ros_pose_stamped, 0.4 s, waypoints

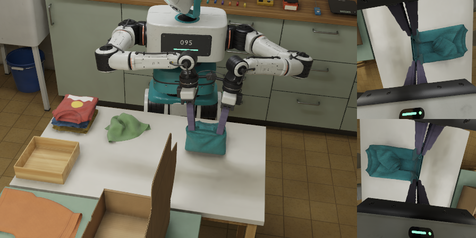R 463 33 136, 17 10 -98, 98 -14 16, 5. L 477 138 134, 14 -15 -98, -98 13 -16, 4. Base. Camera 1850 -19 1184, -81 0 -59, -2 100 3
right_pose: {position: {x: 0.4627, y: 0.0328, z: 0.1355}, orientation: {x: 0.748, y: 0.656, z: 0.100, w: 0.018}}
right_gripper: {position: 0.0046}
left_pose: {position: {x: 0.4775, y: 0.1384, z: 0.1345}, orientation: {x: -0.652, y: 0.752, z: -0.102, w: 0.006}}
left_gripper: {position: 0.0043}
base: {forward: 0.0000, left: 0.0000, turn_left: 0.000}

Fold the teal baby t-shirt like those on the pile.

right_pose: {position: {x: 0.4146, y: 0.0382, z: 0.1451}, orientation: {x: 0.748, y: 0.656, z: 0.104, w: 0.026}}
right_gripper: {position: 0.0068}
left_pose: {position: {x: 0.4290, y: 0.1453, z: 0.1440}, orientation: {x: -0.651, y: 0.751, z: -0.107, w: 0.012}}
left_gripper: {position: 0.0063}
